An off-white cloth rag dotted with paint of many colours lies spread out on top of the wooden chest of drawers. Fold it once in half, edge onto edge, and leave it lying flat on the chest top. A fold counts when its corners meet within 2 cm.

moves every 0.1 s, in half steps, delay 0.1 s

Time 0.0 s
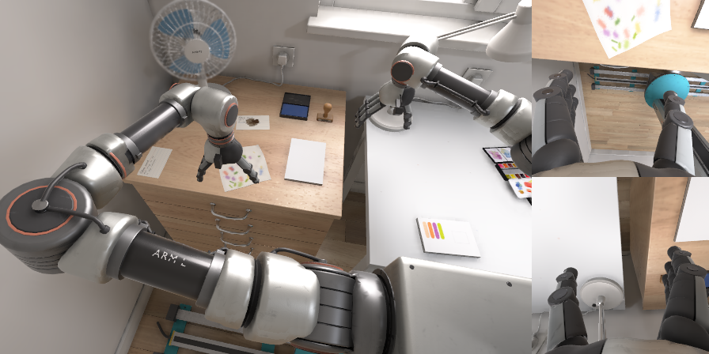C556 R595648405500600500402500518126t500425645i523574647m500574647r477574647e647600337 L479651356500600500598500483126t500576645i523426647m500426647r477426647e435580287

hold
Li500498499r500498499
Li500490495r500490495
Li500486493r500486493
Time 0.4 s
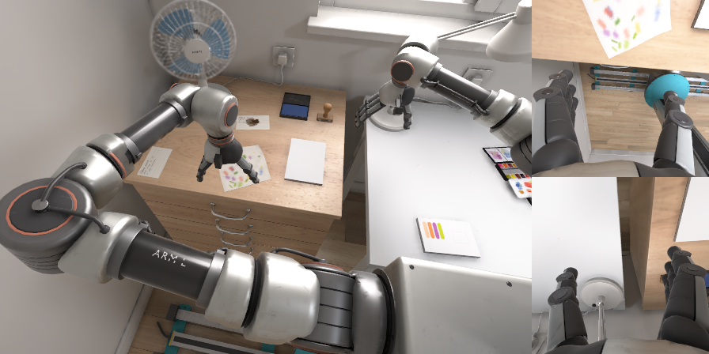C556 R595648405500600500402500518126t500425645i523574647m500574647r477574647e647600337 L479651356500600500598500482126t500576645i523424645m500426647r477424645e435580287

Li500480489r500480489
Li500485491r500485491
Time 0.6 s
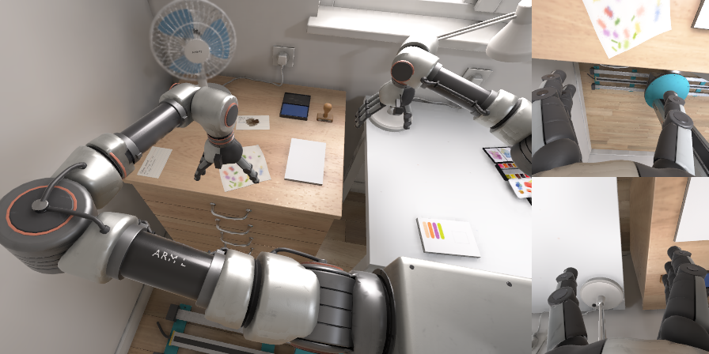C556 R595648405500600500402500518126t500425645i523574647m500574647r477574647e647600337 L479651356500600500598500482126t500576645i523413640m500426647r477413640e435580286

Li500487491r500487491
Li500490492r500490492
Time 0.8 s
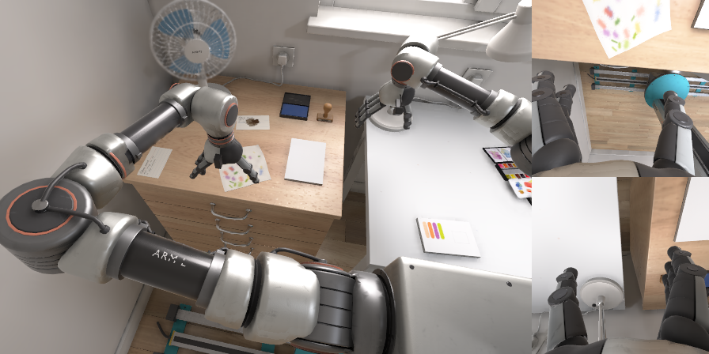C556 R595648405500600500402500518126t500425645i523574647m500574647r477574647e647600337 L479651356500600500598500482126t500576645i523403634m500426647r477403634e435580286

hold
hold
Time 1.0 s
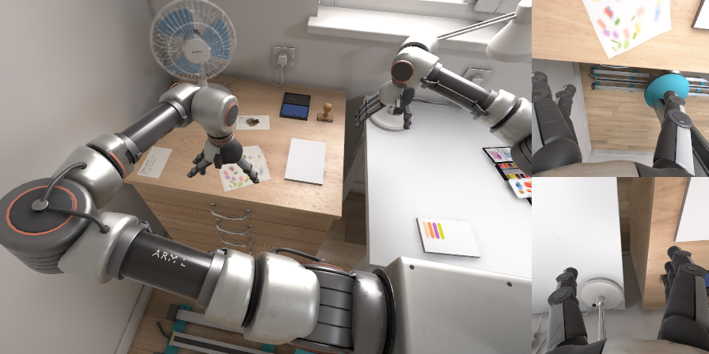C556 R595648405500600500402500518126t500425645i523574647m500574647r477574647e647600337 L479651356500600500598500482126t500576645i523398630m500426647r477398630e435580286

Ri500503499r500503499 Li500499499r500499499
Ri500511495r500511495
Ri500517491r500517491
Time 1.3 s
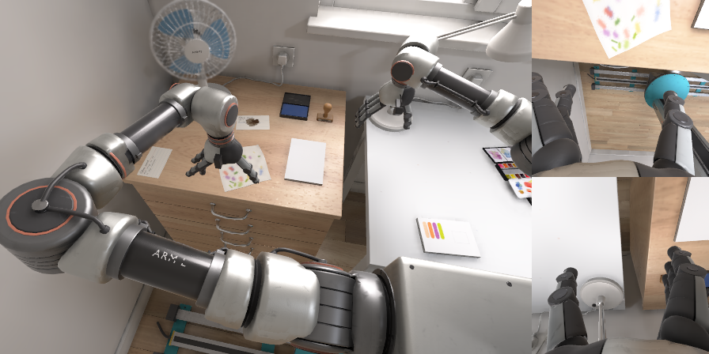C556 R595648405500600500402500518126t500425645i523577646m500574647r477577646e647600337 L479651356500600500598500482126t500576645i523398629m500426647r477398629e435580286

Ri500519489r500519489
Ri500517489r500517489
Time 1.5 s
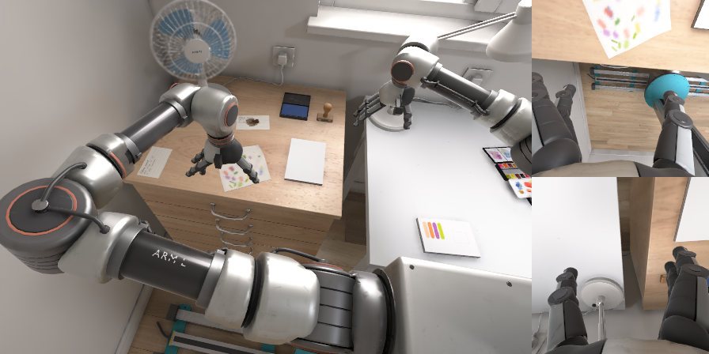C556 R595648405500600500402500518126t500425645i523585641m500574647r477585641e647600337 L479651356500600500598500482126t500576645i523398629m500426647r477398629e435580286

Ri500512491r500512491
Ri500509493r500509493
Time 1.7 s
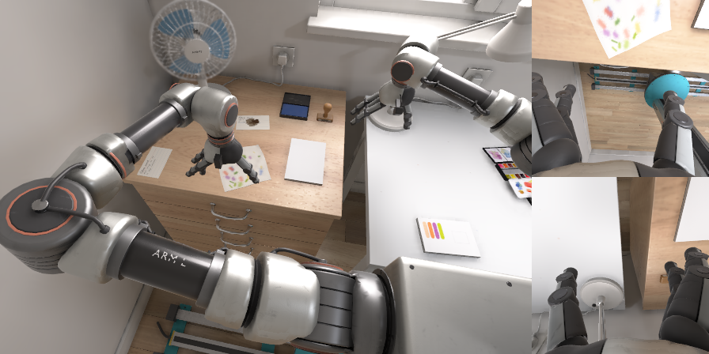C556 R595648405500600500402500518126t500424645i523596635m500574647r477596635e647600337 L479651356500600500598500482126t500576645i523398629m500426647r477398629e435580286

hold
hold
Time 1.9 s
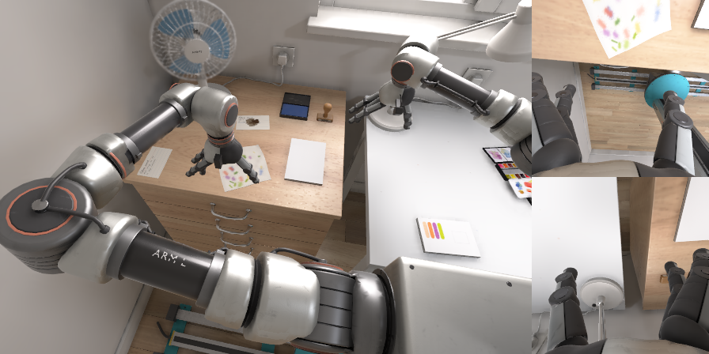C556 R595648405500600500402500518126t500424645i523601630m500574647r477601630e647600337 L479651356500600500598500482126t500576645i523398629m500426647r477398629e435580286

Le494522499
Le488554500
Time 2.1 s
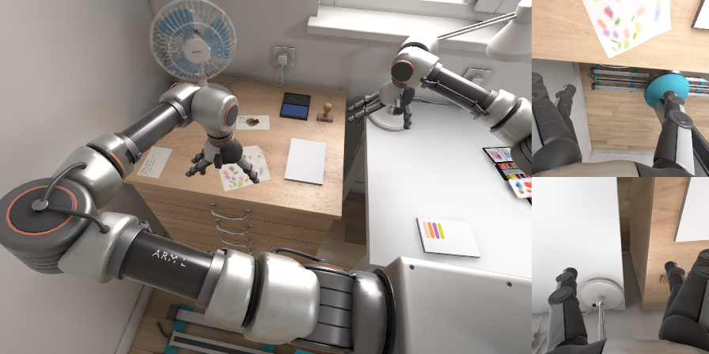C556 R595648405500600500402500518126t500424645i523603629m500574647r477603629e647600337 L479651356500600500598500483126t500576645i523398629m500426647r477398629e434582286

Le487572504
Le490564503
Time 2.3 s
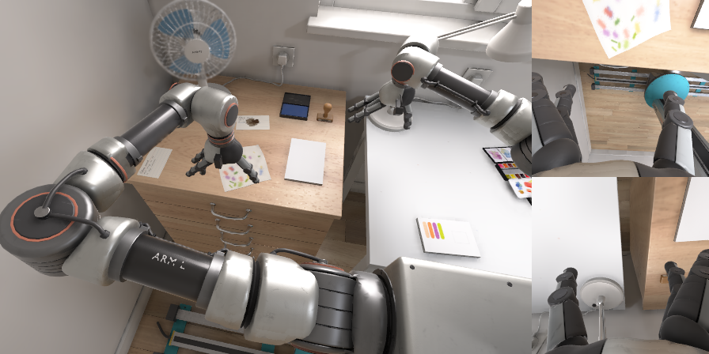C556 R596648405500600500402500518126t500424645i523603629m500574647r477603629e647600337 L479650356500600500598500482126t500576645i523398629m500426647r477398629e433590287

Le495548505
Le497536506
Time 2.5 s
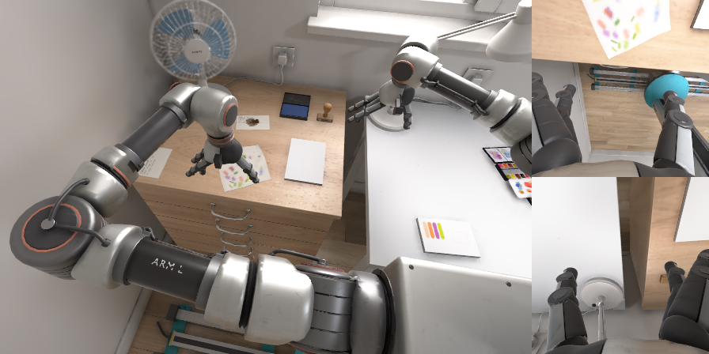C556 R595648405500600500402500518126t500424645i523603629m500574647r477603629e647600337 L479651356500600500598500482126t500576645i523398629m500426647r477398629e432595287

Le497526504
hold
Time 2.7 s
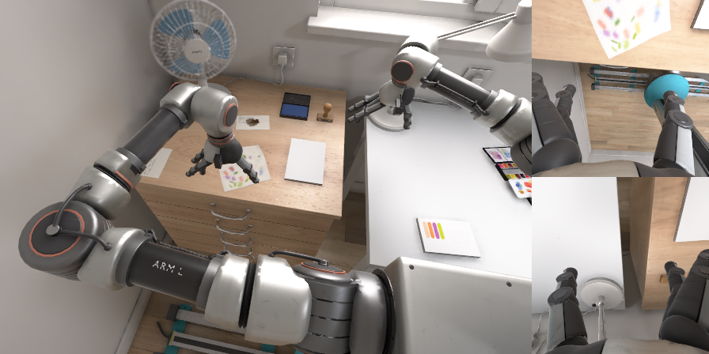C556 R596648405500600500402500518126t500424645i523603629m500574647r477603629e647599337 L479651356500600500598500483126t500576645i523398629m500426647r477398629e432598287

Le499514504
hold
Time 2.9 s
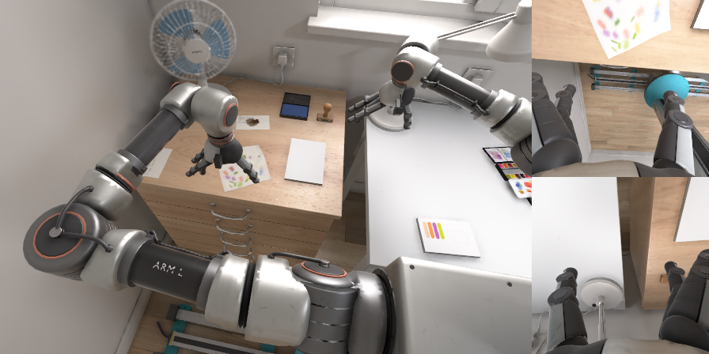C556 R595648405500600500402500518126t500424645i523603629m500574647r477603629e647600337 L479651356500600500598500482126t500576645i523398629m500426647r477398629e432599288

Le498510502
hold
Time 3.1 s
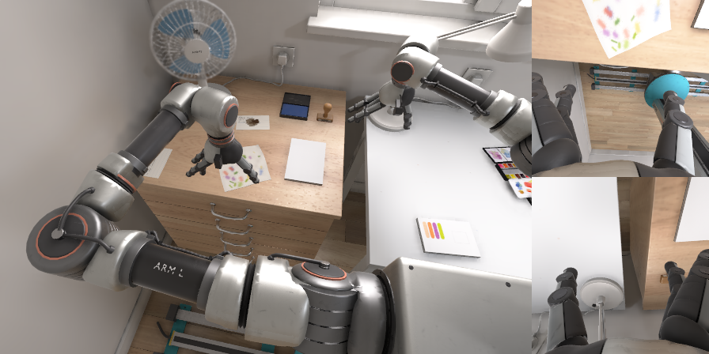C556 R595648405500600500402500518126t500424645i523603629m500574647r477603629e647600337 L479651356500600500598500482126t500576645i523398629m500426647r477398629e432600288

hold
Le498502502
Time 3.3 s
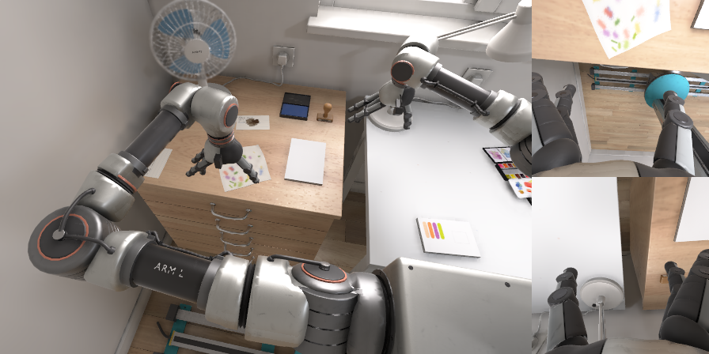C556 R595648405500600500402500518126t500424645i523603629m500574647r477603629e647600337 L479651356500600500598500482126t500576645i523398629m500426647r477398629e432600288

hold
hold
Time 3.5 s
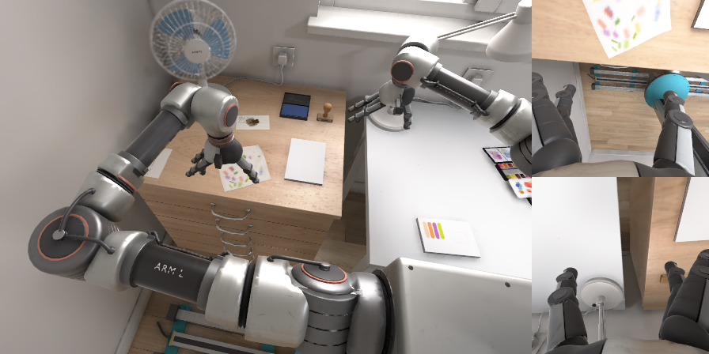C556 R595648405500600500402500518126t500424645i523603629m500574647r477603629e647600337 L479651356500600500598500482126t500576645i523398629m500426647r477398629e432601288

hold
B500501504
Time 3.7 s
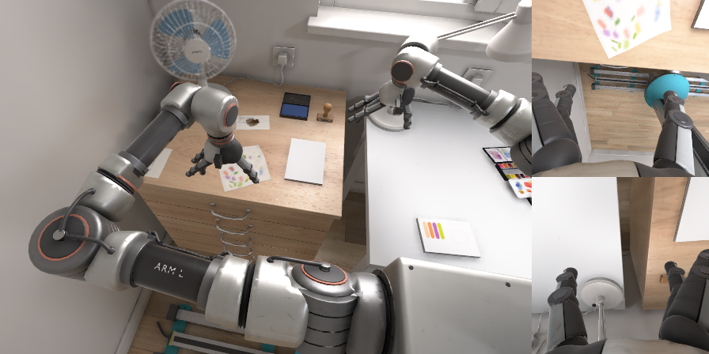C556 R595648405500600500402500518126t500424645i523603629m500574647r477603629e647600337 L479651356500600500598500482126t500576645i523398629m500426647r477398629e432601288

B500505515
B500510529
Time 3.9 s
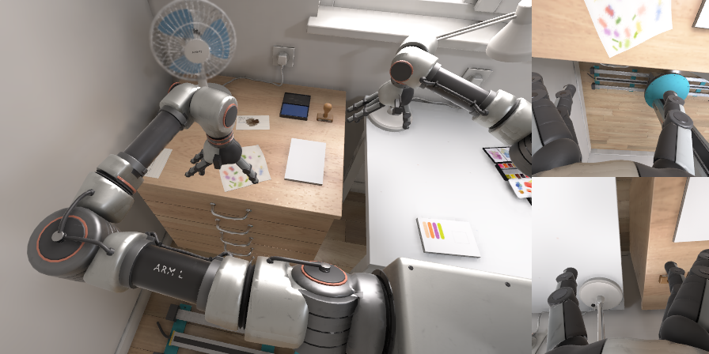C556 R592648405500600500401500516126t500424645i523603629m500574647r477603629e644600338 L477650354500600500599500484126t500576645i523398629m500426647r477398629e430601285

B500514543
B501518554
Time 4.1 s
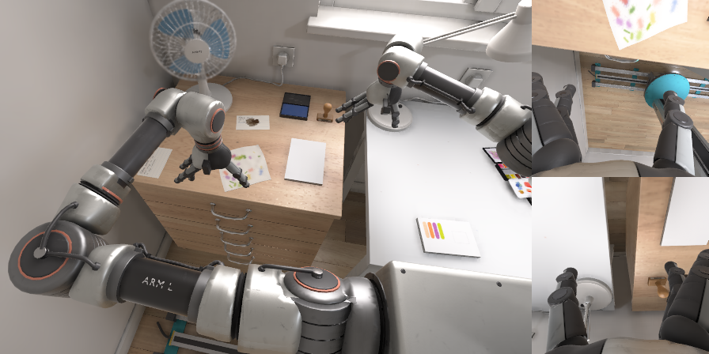C556 R578648406500600500400500510126t500424645i523603629m500574647r477603629e635600342 L466650348500600500600500491126t500576645i523398629m500426647r477398629e425601276

B502521563
B503523569
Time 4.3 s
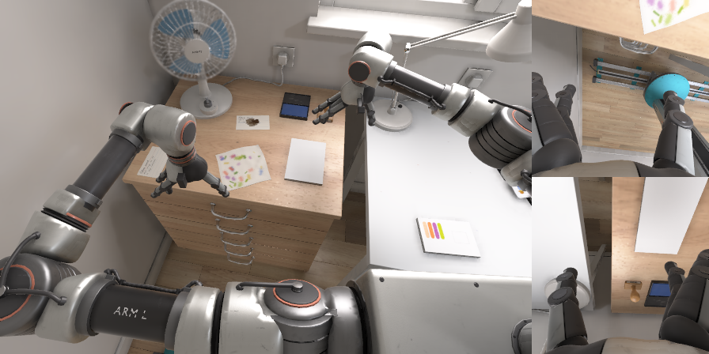C556 R558648406500600500400500500126t500424645i523603629m500574647r477603629e620600348 L452651337500600500600500500126t500576645i523398629m500426647r477398629e417601262

B505523571
B506523571
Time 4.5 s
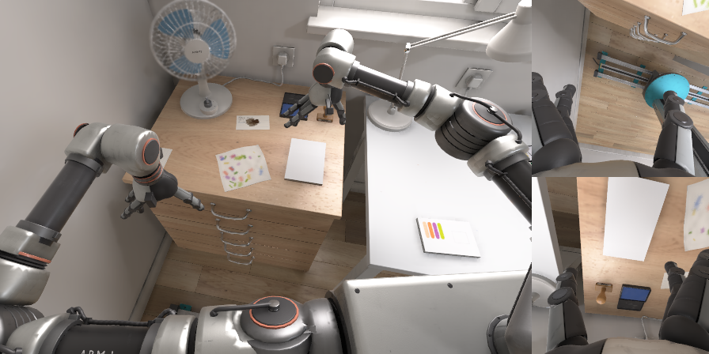C556 R534648404500600500401500489126t500424645i523603629m500574647r477603629e603600353 L436651324500600500599500511126t500576645i523398629m500426647r477398629e411601245

B506521567
B507518560
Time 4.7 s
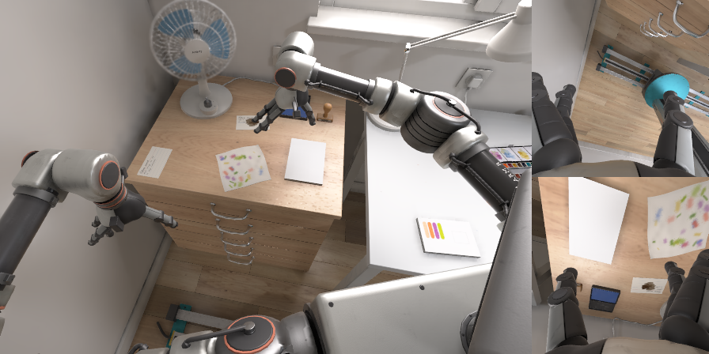C556 R512648400500600500402500478126t500424645i523603629m500574647r477603629e585600356 L423651310500600500598500522126t500576645i523398629m500426647r477398629e406601229

B506515550
B505512538
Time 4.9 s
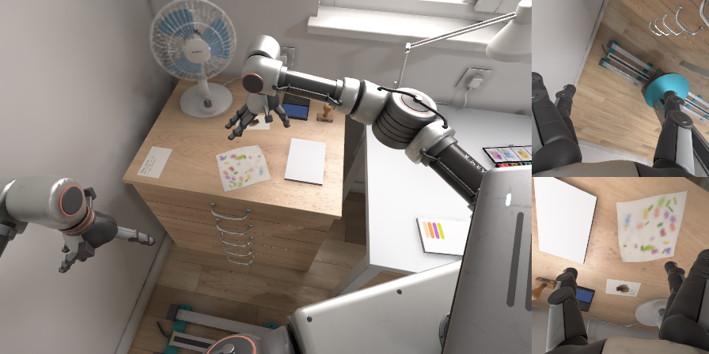C556 R495648395500600500404500471126t500424645i523603629m500574647r477603629e572600358 L414651299500600500596500530126t500576645i523398629m500426647r477398629e404601216

B504507525
B502503511
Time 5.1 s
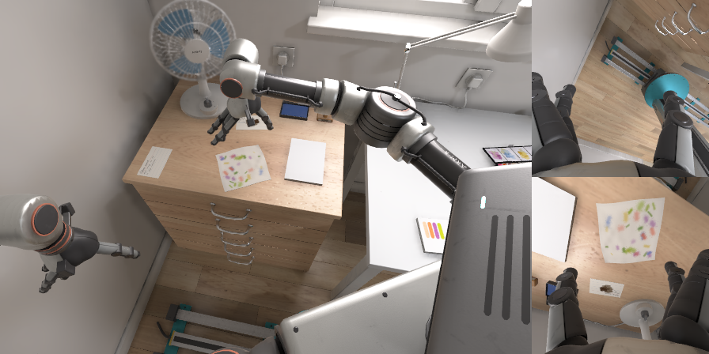C556 R486648393501600500406501467126t500424645i523603629m500574647r477603629e565600359 L410651293500600500594500534126t500576645i523398629m500426647r477398629e403601210

hold
hold
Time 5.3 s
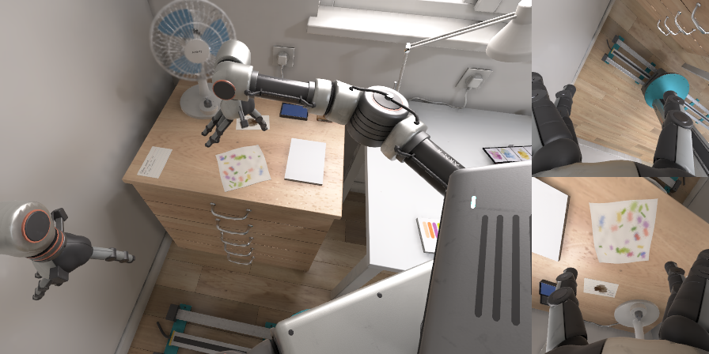C556 R486648393500600500406500466126t500424645i523603629m500574647r477603629e565600359 L409651292500600500594500534126t500576645i523398629m500426647r477398629e403601210

hold
hold
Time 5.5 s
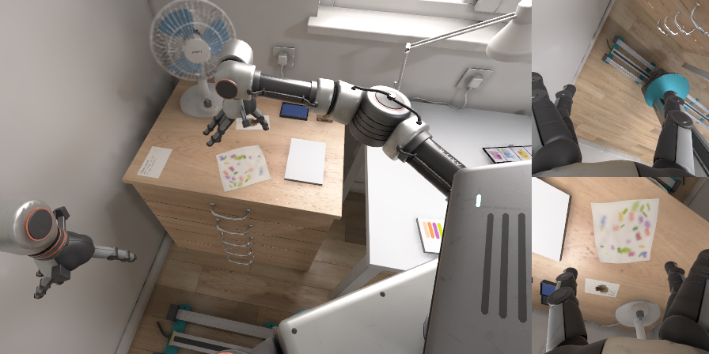C556 R487648393500600500406500466126t500424645i523603629m500574647r477603629e565600359 L410650292500600500594500534126t500576645i523398629m500426647r477398629e403601210

hold
hold
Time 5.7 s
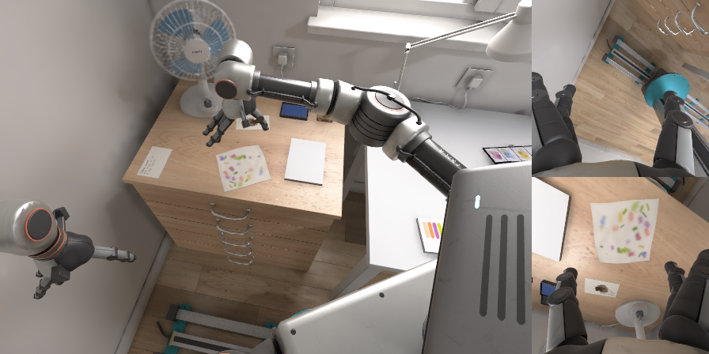C556 R486648393500600500406500466126t500424645i523603629m500574647r477603629e565600359 L410651292500600500594500534126t500576645i523398629m500426647r477398629e403601210

hold
R505500495500492500500t500505500m500495500 L516500518500492500500t500495500m500505500
R510500489500484500500t500511500m500490500 L533500541500484500500t500489500m500511500
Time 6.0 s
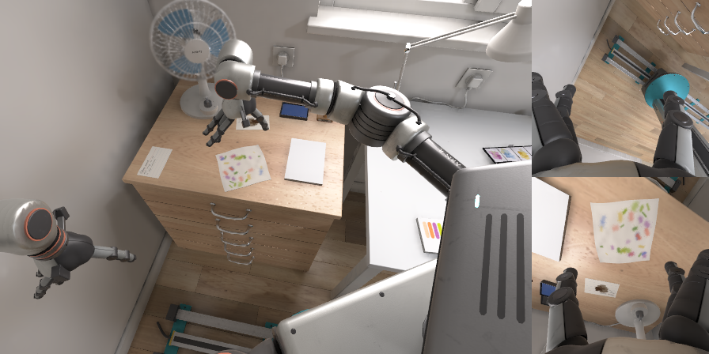C556 R487648393500600500406500465126t500425645i523603629m500574647r477603629e566600360 L410650293500600500594500535126t500575645i523398629m500426647r477398629e402603212

R514502488500474500500t500512500m500489500 L550502563500474500500t500488500m500512500
R516504484500468500500t500510499m500489499 L564502577500468500500t500490500m500511500
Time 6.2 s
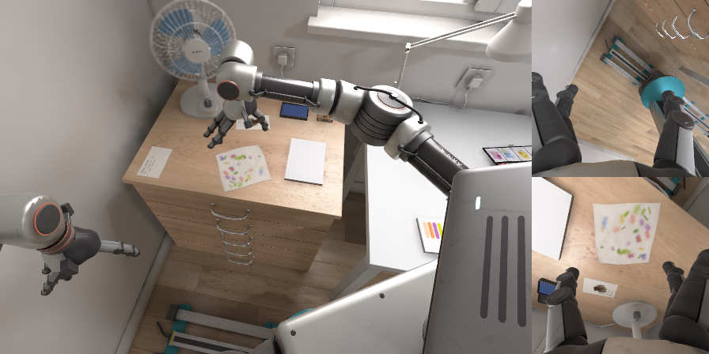C556 R488648391500600500409500458117t500431646i523603629m500566647r477603629e568600361 L414651298500600500591500542117t500569646i523398629m500434647r477398629e401611221

R519504482500466500500t500508499m500489499 L568502582500466500500t500492500m500511500e495560612
R519502482500464500500t500506500m500489500 L566502580500464500500t500494500m500511500e500526605
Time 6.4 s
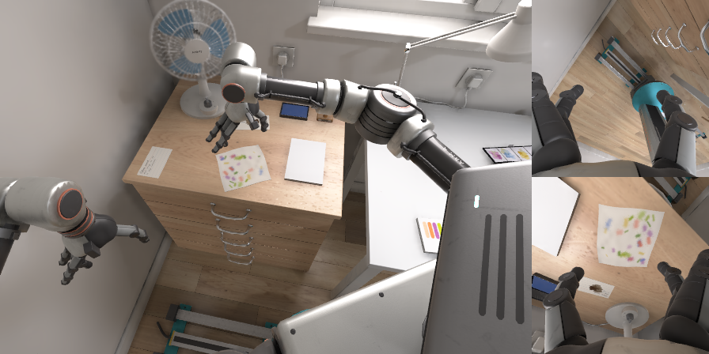C556 R490648389500600501415500447105t500437645i523603629m500560647r477603629e572601363 L422651307500600500585499553105t500563646i523398629m500440647r477398629e400619234

R519502482500464498500t500506500m500488500 L564502577500464500500t500494499m500511499e503502597
R519504482500464498500t500506500m500487500 L561504573502464500500t500494499m500511500e506490588
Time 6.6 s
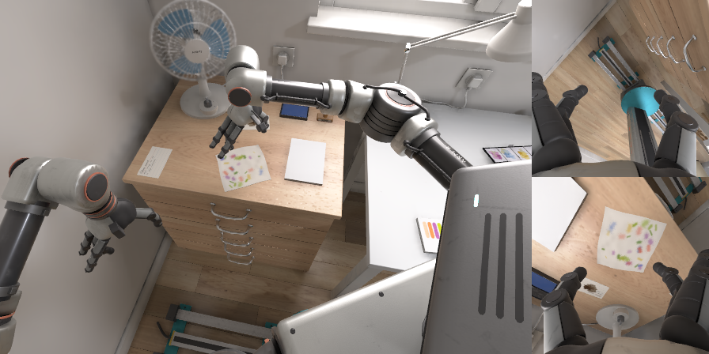C556 R492648387500600501424501435095t500441645i523603629m500553646r477603629e575602365 L429651316500600500576500565095t500559646i523398629m500447647r477398629e401619245

R516506484500464500500t500508500m500488500 L557506570502464498500t500493499m500512500e509482580
R516506486500464500500t500508500m500488500 L556506566502464498500t500492499m500512500e510478572
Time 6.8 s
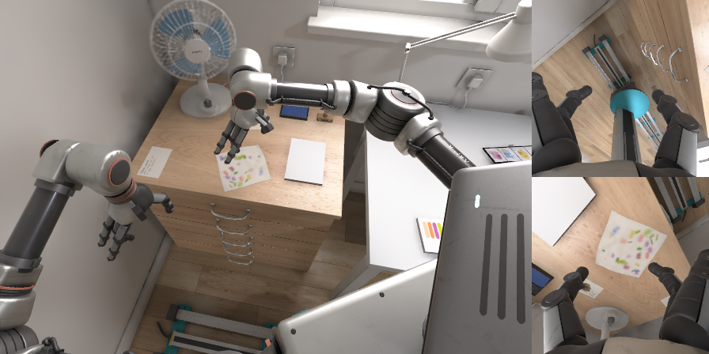C556 R494649385500600501433501425084t500444645i523603629m500545646r477603629e577602366 L436652324500600501567500575085t500556645i523398629m500453646r477398629e402617254

R514508484500464500500t500509500m500488500 L554506564502464500500t500491500m500512500e515488571
R514510486500466500500t500509500m500488500 L551506559502464500500t500491500m500512500e521492571
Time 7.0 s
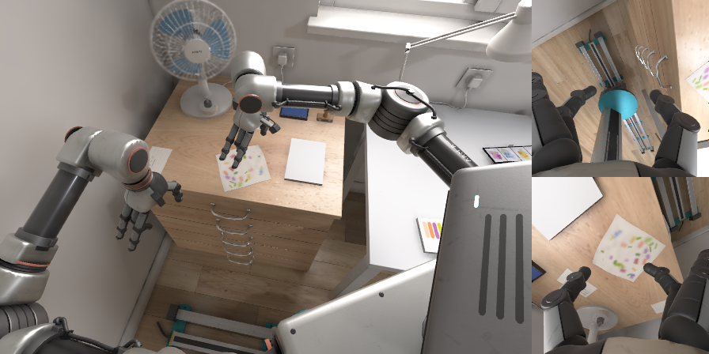C556 R495650384500600502445501417073t500448645i523603629m500539647r477603629e580603367 L442652331500600501556499583074t500552645i523398629m500460647r477398629e403616263

R512510485500466500500t500509500m500488500 L547506557500464498500t500491500m500512500e521490565
R512510487500464498500t500509500m500489500 L545508555500466498500t500491500m500512500e522494560
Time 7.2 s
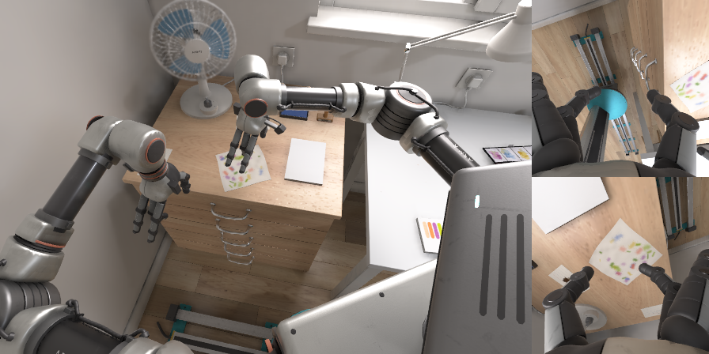C556 R497651382500600502456502410061t500453645i523603629m500532647r477603629e582604368 L448653338500600501544499590063t500547645i523398629m500467647r477398629e406614271

R512510487500464498500t500509500m500495500 L543508552502466500500t500491500m500505500
R510510489500464500500t500511500m500496500 L540508548502464500500t500488500m500505500
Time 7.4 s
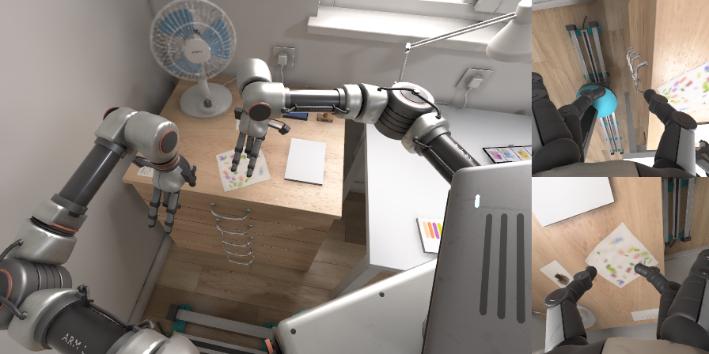C556 R498652381500600502469502405050t500457645i523603629m500525647r477603629e583604368 L452654344500600501531499595051t500543645i523398629m500474647r477398629e409614277

R510512489500464500500t500511500 L536510545502464500500t500488500
R511514491500466500500t500512499 L535512543502464500500t500488500m500502500
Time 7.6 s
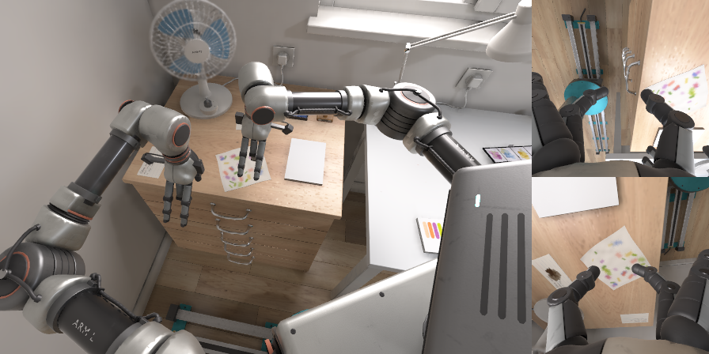C556 R499653380500600502483502401043t500463645i523603629m500524647r477603629e585605369 L457655349500600501517499598044t500537645i523398629m500476647r477398629e412615283

R509514491500466500500t500502499m500496499 L533512539502464498500t500498500m500504499
R509516491500464500500t500509497i500498502m500484495r500498502 L531512537502466498500t500491498i500503503m500516495r500503503
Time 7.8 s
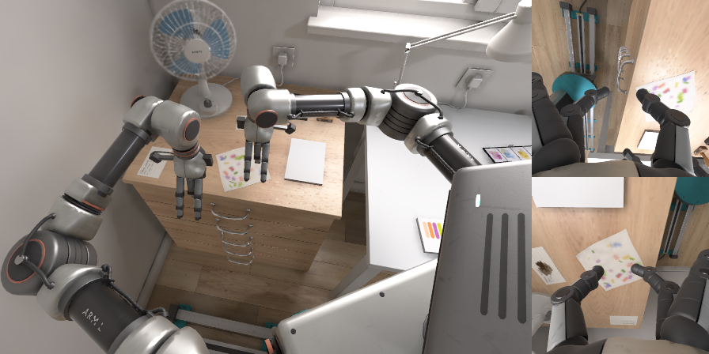C556 R500655379499600502496502400036t500469645i523603629m500523647r477603629e586606370 L461656354500600502503498600036t500530645i523398629m500477647r477398629e415616288

R507516491500464498500t500504500i500499500m500501500r500499500 L528512534502466500500t500496500i500499500m500499500r500499500
R507516493500466498500m500504501 L526512532502466500500t500493499i500501501m500506499r500501501
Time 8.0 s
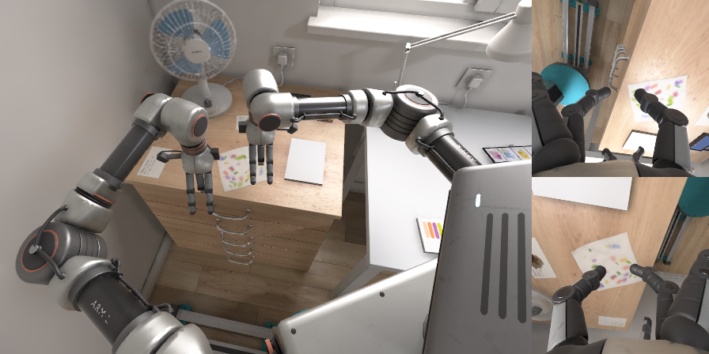C556 R501656378499600502510502401027t500471644i523602630m500516644r477602630e587607370 L464658358500600502490498599026t500528644i523398630m500484644r477398630e418617291

R507518493500474500500t500503501i500501499r500501499 L525514528500472500500t500498501i500499499m500492503r500499499
R505518495500480500500i500504496r500504496 L521514525500480500500m500495501
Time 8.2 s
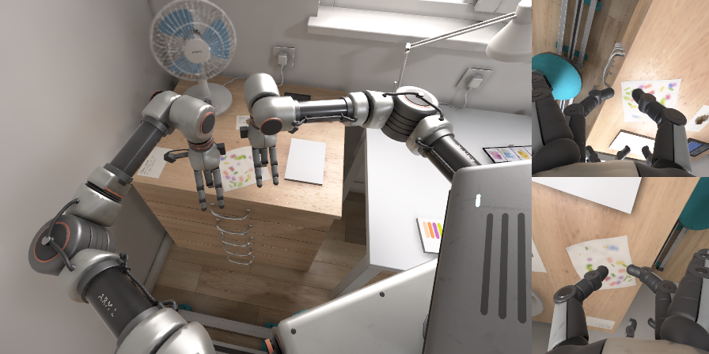C556 R502658377500600503523503403030t500473645i523599632m500521646r477599632e588609370 L467659361499600502477498597025t500525644i523399630m500483645r477399630e420618295

R505516497i500504496r500504496 L515512520m500494501
R503514496i500504496r500504496 L510512514502498500500i500498498r500498498
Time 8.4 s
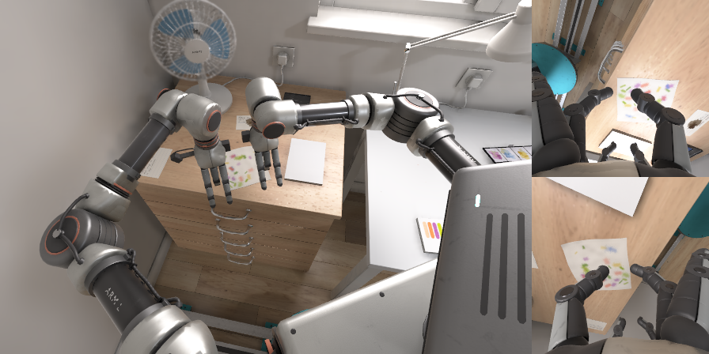C556 R503661376500600503529503404030t500475645i523600632m500523646r477600632e589610370 L469661364499600502471498596029t500525645i523399631m500478646r477399631e422618297

R503510496 L509510509
R502508498e506498501 L505506505
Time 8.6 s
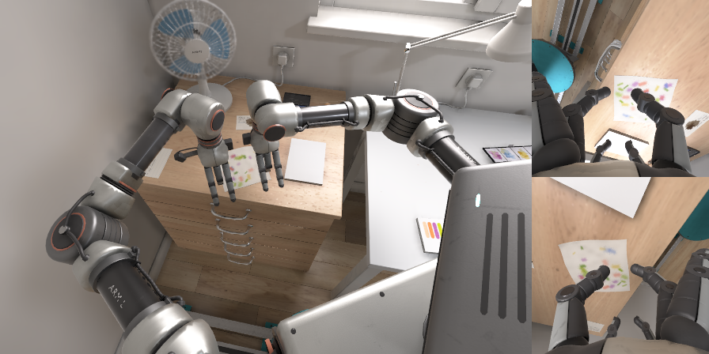C556 R503662376500600502529503404030t500475645i523599632m500523646r477599632e589610370 L470662365499600503471497596030t500525645i523399631m500477646r477399631e423619298

L504502503
hold
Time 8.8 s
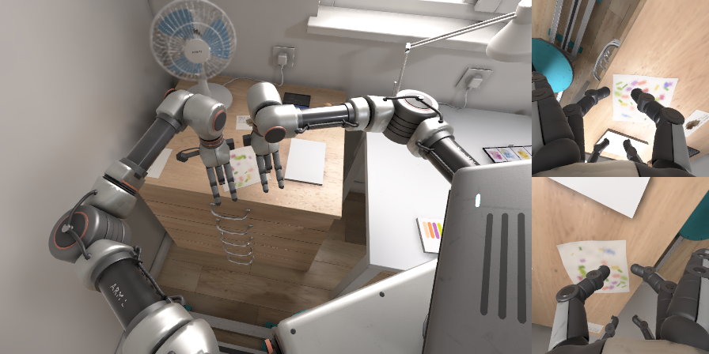C556 R503662376500600503529503404030t500475645i523599632m500523646r477599632e589610370 L471662366499600503471497596030t500525645i523399631m500477646r477399631e423619298

hold
hold
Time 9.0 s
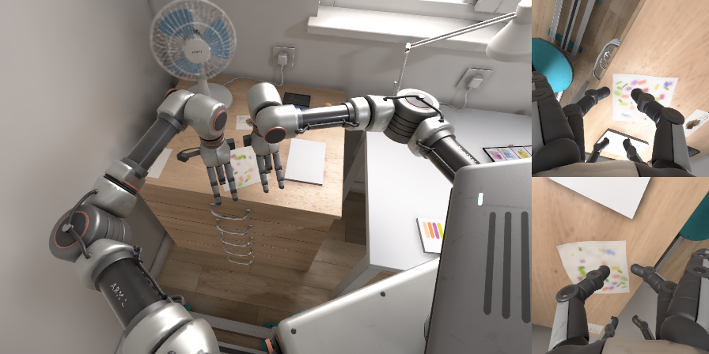C556 R503662376500600502529502404030t500475645i523599632m500523646r477599632e589610370 L471662366499600503471497596030t500525645i523399631m500477647r477399631e423619298

R503524506500498500500 L507526505500498500500
R507550511 L515550508
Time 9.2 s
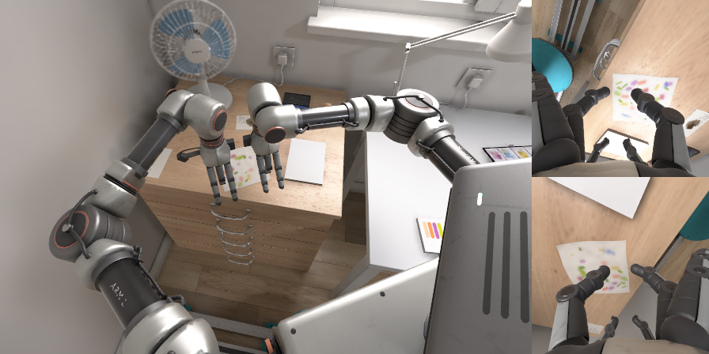C556 R504666376500600502530502404030t500475645i523599632m500523646r477599632e589611370 L472666366499600503470497595030t500525645i523399631m500477647r477399631e424620298

R507558511500498500500 L515558510500498500500
R505552509 L511552508
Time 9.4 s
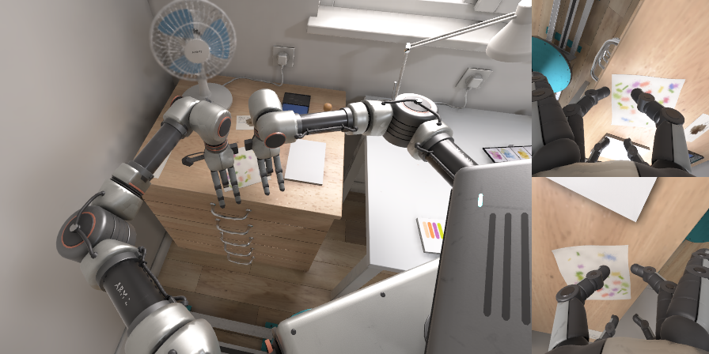C556 R504672378500600502530502405030t500475645i523599632m500523646r477599632e590615370 L473672368499600502470497595030t500525645i523399631m500477647r477399631e425623299

R501542504 L506542503
R502534500 L502534500
